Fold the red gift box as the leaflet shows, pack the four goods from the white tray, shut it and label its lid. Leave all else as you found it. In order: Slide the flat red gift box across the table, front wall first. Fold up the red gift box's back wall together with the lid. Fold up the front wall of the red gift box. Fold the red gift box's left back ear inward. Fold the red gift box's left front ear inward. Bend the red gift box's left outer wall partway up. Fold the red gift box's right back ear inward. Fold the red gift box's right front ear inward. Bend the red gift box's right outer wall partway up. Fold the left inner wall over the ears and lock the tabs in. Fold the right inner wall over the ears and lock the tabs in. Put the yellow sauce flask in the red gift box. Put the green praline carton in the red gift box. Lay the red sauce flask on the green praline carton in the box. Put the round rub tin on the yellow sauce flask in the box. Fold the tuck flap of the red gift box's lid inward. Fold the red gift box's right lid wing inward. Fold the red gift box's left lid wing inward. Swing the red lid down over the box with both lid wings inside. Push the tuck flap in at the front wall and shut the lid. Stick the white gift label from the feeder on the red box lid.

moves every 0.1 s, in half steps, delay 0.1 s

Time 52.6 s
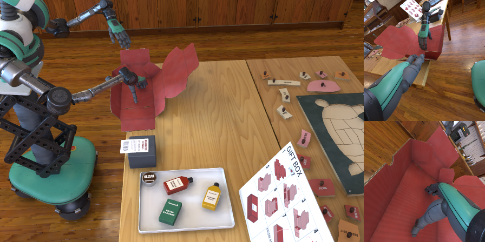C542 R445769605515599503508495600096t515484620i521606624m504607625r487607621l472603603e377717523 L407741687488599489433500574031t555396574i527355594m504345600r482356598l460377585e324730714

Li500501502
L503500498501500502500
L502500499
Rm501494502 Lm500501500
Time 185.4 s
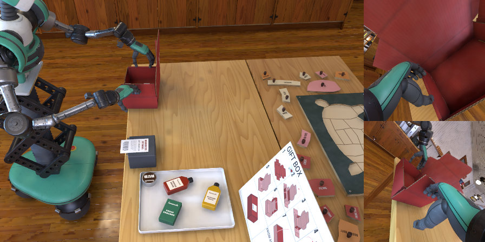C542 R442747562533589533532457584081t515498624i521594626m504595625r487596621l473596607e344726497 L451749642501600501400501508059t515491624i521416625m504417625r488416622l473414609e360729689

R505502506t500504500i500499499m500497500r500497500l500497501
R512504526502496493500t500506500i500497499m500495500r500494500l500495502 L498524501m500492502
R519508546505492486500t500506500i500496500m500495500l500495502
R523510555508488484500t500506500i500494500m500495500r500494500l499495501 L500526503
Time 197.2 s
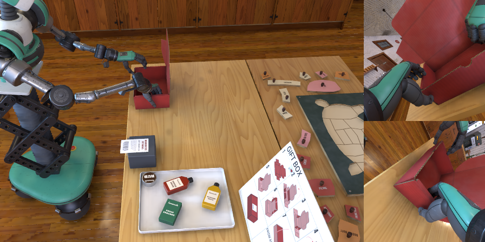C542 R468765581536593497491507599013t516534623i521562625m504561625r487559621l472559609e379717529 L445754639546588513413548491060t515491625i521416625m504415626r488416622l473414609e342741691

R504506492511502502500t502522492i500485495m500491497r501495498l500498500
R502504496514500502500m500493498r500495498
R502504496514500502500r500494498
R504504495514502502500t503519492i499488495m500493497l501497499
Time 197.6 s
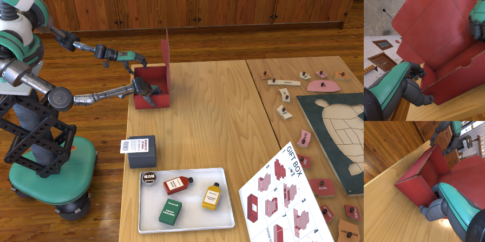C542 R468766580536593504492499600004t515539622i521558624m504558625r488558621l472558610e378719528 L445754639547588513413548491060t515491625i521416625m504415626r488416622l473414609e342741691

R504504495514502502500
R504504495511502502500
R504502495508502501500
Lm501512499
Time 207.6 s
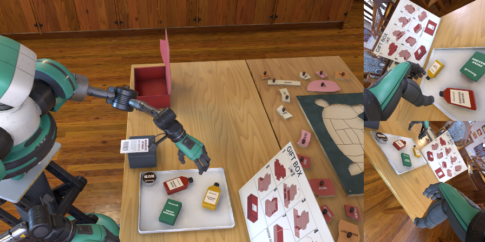C542 R443728366505599485592502539068t515505624i521588625m504588625r487589622l473590609e343695329 L516741451507599515414498551064t515493625i521413625m504413625r488413622l473411609e445718522

L575544437499472496500
L565544444499474496500
L539532466500484497500
L515512486
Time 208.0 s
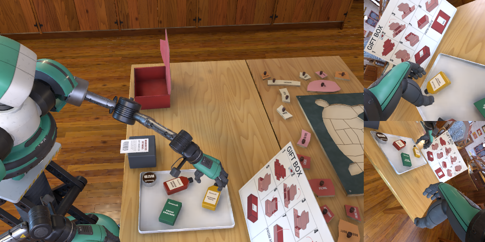C542 R443728366505599485592502539068t515505624i521588625m504588625r487589622l473590609e343696329 L528749441505598517407499536064t515493625i521413625m504413625r488413622l473411609e448717507

hold
hold
L501500502499500498500
hold
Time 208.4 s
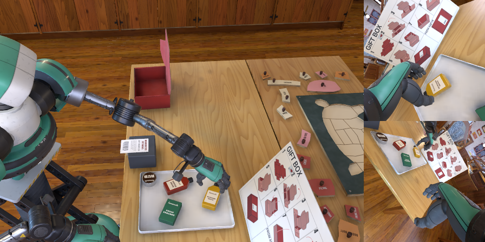C542 R443728366505599485592502539068t515505624i521588625m504588625r487589622l473590609e343695329 L529750440506598517406500535064t515493625i521413625m504413625r488413622l473411609e448716504

hold
R501500502
hold
hold
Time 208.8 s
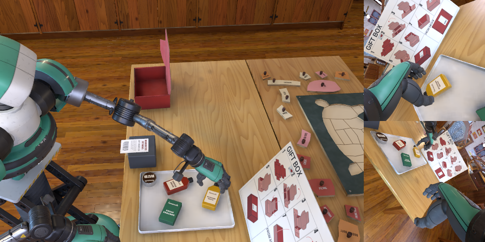C542 R443728366505599485592502539068t515505624i521588625m504588625r487589622l473590609e343696329 L529750440506598516406500535064t515493625i521413625m504413625r488413622l473411609e448716504

hold
L501536502500498500500
L504572502500496500500
L501584502
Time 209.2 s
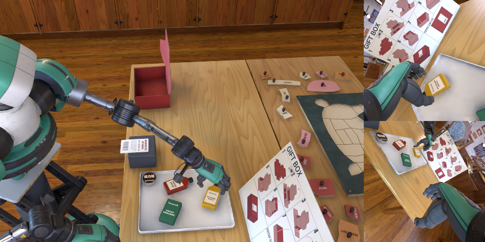C542 R443728366505599485592501539068t515505624i521588625m504588625r487589622l473590609e343696329 L530755440506598516406500534064t515493625i521413625m504413625r488413622l473411609e448717504

L500566500
L497544500
L500522500
L500508500
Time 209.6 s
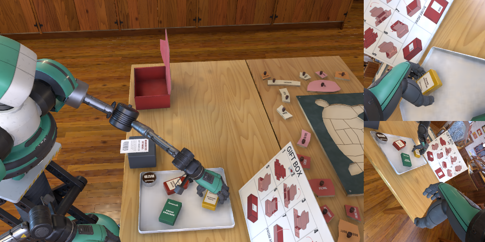C542 R443728366505599485592502539068t515505624i521588625m504588625r487589622l473590609e343696329 L530767440506598516406500533064t515493625i521413625m504413625r488413622l473411609e445721502

hold
Li500501500
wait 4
L500502503
Le504494505
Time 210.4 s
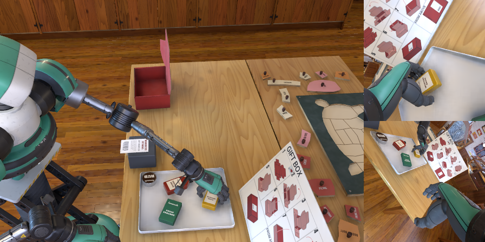C542 R443728366505599485592502539068t515505624i521588625m504588625r487589622l473590609e343696329 L530768440506598516406500534064t515493625i521413625m504413625r488413622l473411609e445722502

hold
hold
hold
Lt500496500i500505500m500505500r500504500l500503500
Ll500503500
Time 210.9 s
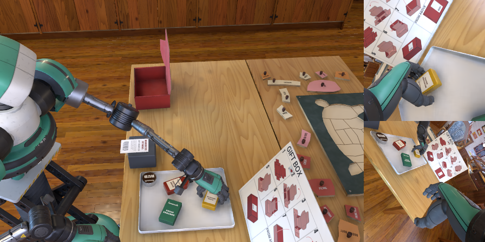C542 R443728366505599485592502539068t515505624i521588625m504588625r487589622l473590609e343696329 L530768441506598516406500533064t515493625i521413625m504414625r488413622l473411609e445721503

Lt500496500i500505500m500505500r500504500l499502500
Lt500496500i500505500m500505500r500505500l499498499
Lt500496500i500505500m500505500r500505500l499497498
Lt500496500i500505500m500505500r500505500l499496498
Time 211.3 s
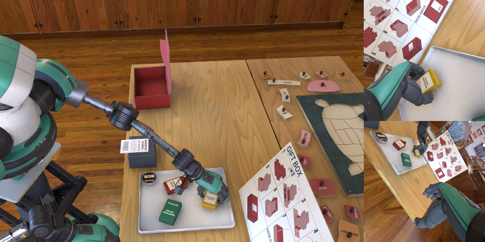C542 R443728366505599485592502539068t515505624i521588625m504588625r487589622l473590609e343696329 L530768441506598516406500533053t515487625i521417625m504420625r488419622l473418611e445721503

Lt500501500i500505500m500501500r500505500l499492498
Li500505500r500506500
Li500505500r500500499
Li500505500m500499500
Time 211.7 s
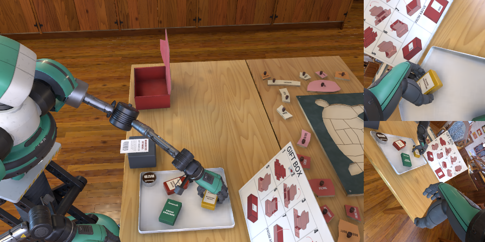C542 R443728366505599485592501539068t515505624i521588625m504588625r487589622l473590609e343696329 L530768441506598516406500533052t515488625i521421625m504422626r488424622l473411609e445721503

L500502500i500505500
Li500505500
Lt500499500i500501500m500501500
Lt500494500i500502500m500502500
Lt500489499i500504499m500503499r500501500
Lt500487499i500506499m500503499
Lt500489499i500507499
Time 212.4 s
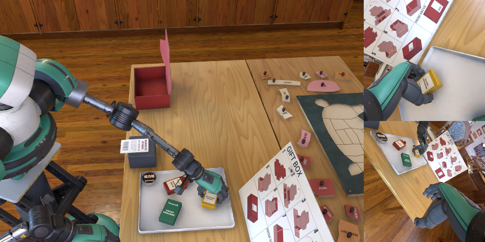C542 R443728366505599485592502539068t515505624i521588625m504588625r487589622l473590609e343696329 L530768441506598516406500533048t515486625i521423625m504423625r488423621l472410609e445721503

Lt501489498i500508499m500504499
hold
hold
L500476500t500489499
L497448502
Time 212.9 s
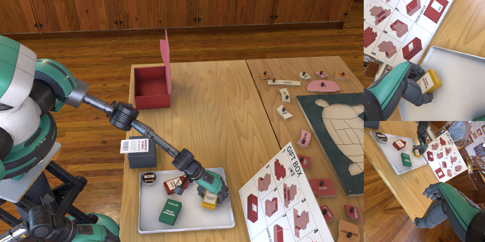C542 R443728366505599485592502539068t515505624i521588625m504588625r487589622l473590609e343696329 L530768441506598516406500533048t516486624i521423625m504423625r488423621l472410609e446721503

L492416509500504500500
L480406523500510500500
L458414544500524500500
R501500504 L438436564501538502500
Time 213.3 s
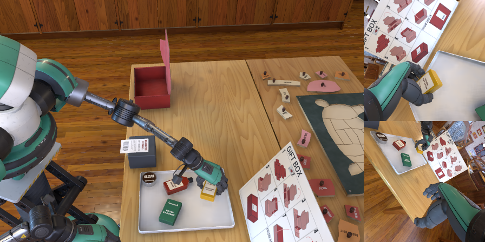C542 R443728366505599485592502539068t515505624i521588625m504588625r487589622l473590609e343696329 L528754443507598516407500537048t516486624i521423625m504423625r488423621l472410609e447718508

R513504518500506500500 L426456578501544502500
R529508536500514500500 L421466581500544503500e462496623
R548516561500522500500 L419476583500544503500e454486622
R564522579499528498500 L421482581500546503500e446476618
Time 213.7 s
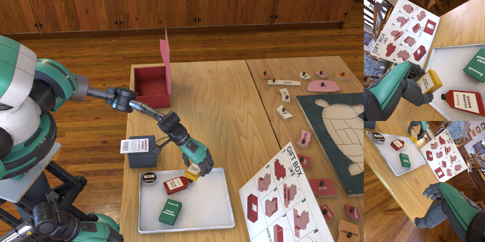C542 R446729369504599485594501535068t515505624i521588625m504588625r487589622l473590609e349702330 L514743457511598514421500561048t516486624i521423625m504423625r488423621l473410609e442719531

R570522587499530498500 L421486581500544503500
R570522590499530498500 L423490580500542503500
R570520590498530497500 L426494575498540501500
R570522590498532497500 L433496570498538501500
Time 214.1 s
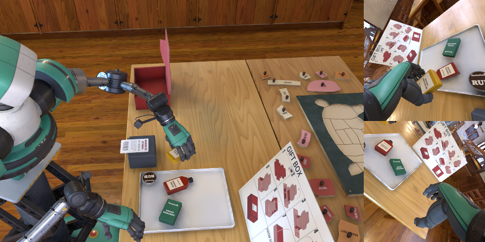C542 R460734386501599484599502515068t515505624i521588625m504589625r487589622l473590609e374717341 L498740474515598510444500583048t515486624i521423625m504423625r488423621l473410609e429712555

R570526587499532498500 L436498565501534502500
R569528586499530498500 L436498565501534502500
R569532586499530498500 L435498563500536503500
R567536583500530497500e568498591 L440496557500534503500e450322523
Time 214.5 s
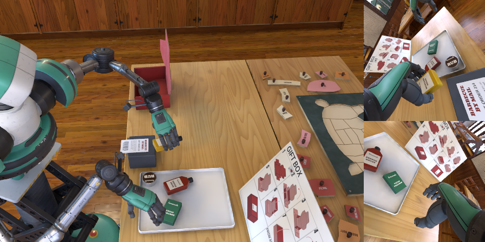C542 R475739405497599483600501493068t515505624i521588625m504589625r487589622l473590609e395722359 L484740488517598506467500594048t515486624i521423625m504423625r488423621l473410609e415693571

R559536573500526497500 L464494539498520501500
R550534560499522498500
R543534551499520498500
R537530543500518497500
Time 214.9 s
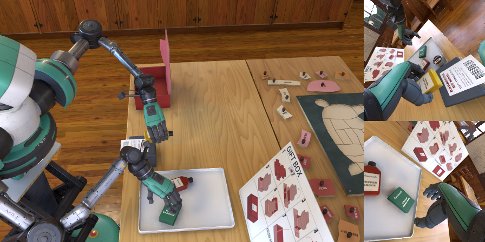C542 R487746420495598483596501473068t515505624i521588625m504589625r487589622l473590609e407722377 L476739496517598503482500598048t515486624i521423625m504423625r488423621l473410609e408669574

R519518526
R506506508
R499500498500500500500
hold
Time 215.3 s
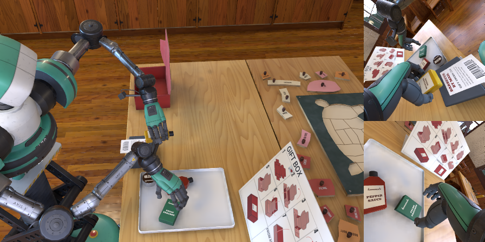C542 R492750427494599484594500466068t515505624i521588625m504589625r487589622l473590609e410721385 L476739496517599503482500598048t515486624i521423625m504423625r488423621l473410609e408669574

R500500500
R500506500
R500538503
R497572502
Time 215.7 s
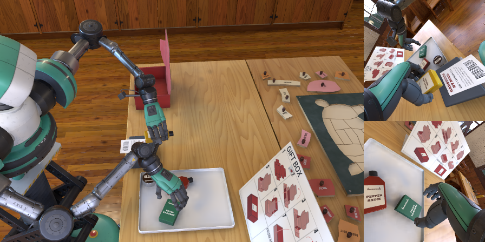C542 R492750427494598484594500466068t515505624i521588625m504589625r487589622l473590609e410721385 L476739496517599503482500598048t515486624i521423625m504423625r488423621l473410609e408669574

R497580502
R498564501
R498542501
R499524498e498504497
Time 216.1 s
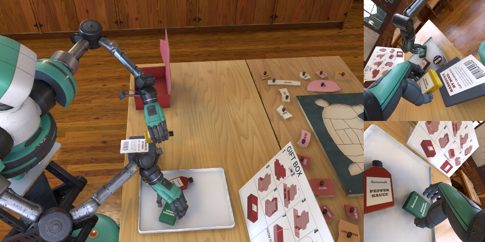C542 R492764427494598484594500466068t515505624i521588625m504589625r487589622l473590609e407726386 L476739496517599503482500598048t515486624i521423625m504423625r488423621l473410609e408669574

R500508500e501498494
R500502500
hold
hold
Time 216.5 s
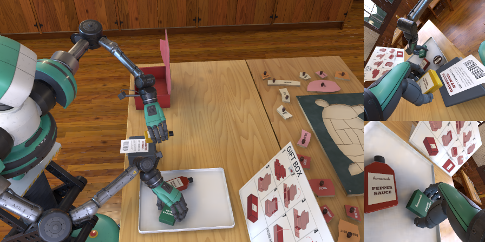C542 R492768427494598484594500466068t515505624i521589625m504589625r487589622l473590609e407726386 L476739496517599503482500598048t515486624i521423625m504423625r488423621l473410609e408669574

Rt500506500i500494500m500495500r500495500l500496500
Rl500496500
Rt500506500i500494500m500495500r500495500l499498500
Rt500505500i500494500m500495500r500495500l499502499
Rt500504500i500494500m500495500r500495500l499503498
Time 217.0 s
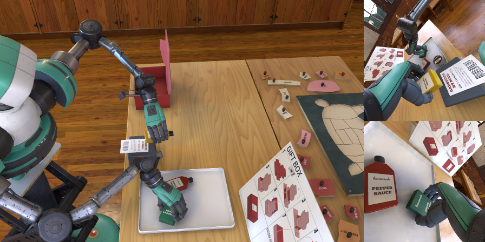C542 R492768427494598484594500466055t516512624i521583625m504582625r487583622l473582611e407726386 L476739496517599503482500598048t515486624i521423625m504423625r488423621l473410609e408669574

Rt499504500i500495500m500495500r500495500l499504498
Rt500501500i500499500m499500500r500495500l499508498
Rt500506500i500498500m500500499r500499500
Rt500511499i500496500m500499499r500499500
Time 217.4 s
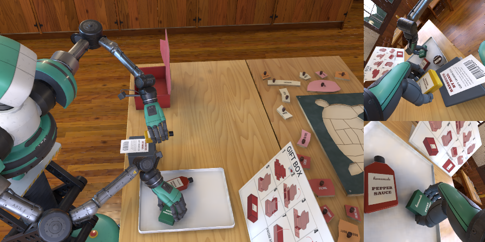C542 R492768427494598484594500466053t516512624i521581625m504581625r487579622l473588610e407726386 L476739496517599503482500598048t515486624i521423625m504423625r488423621l473410609e408669574

Rt500513499i500495500m501497500
Rt500511499i500494500m500497500 Lt499489499m500503500r500502500
Rt500511499i500493500m500495500
hold
hold
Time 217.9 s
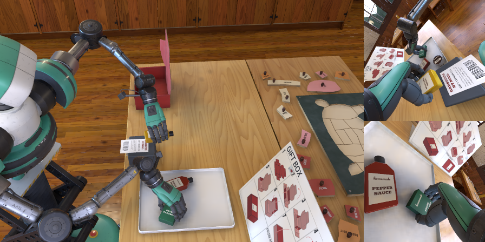C542 R492768427494598484594500466051t516514624i521581625m504580625r487580622l472590609e407726386 L476739496517599503482500598048t515486624i521424625m504423625r488423621l473410609e408669574

R499476498
R499450498500498500500
R499426498500486500500
R493422498500472500500
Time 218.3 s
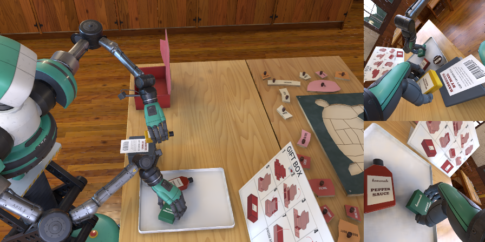C542 R492763427494599484594500466051t516514624i521580626m504580626r487580622l472590609e408725385 L476739496517599503482500598048t515486624i521424625m504423625r488423621l473410609e408669574

R485430494500458500500
R476448491500448500500
R469458486500446500500
R462464483501446502500e473490433
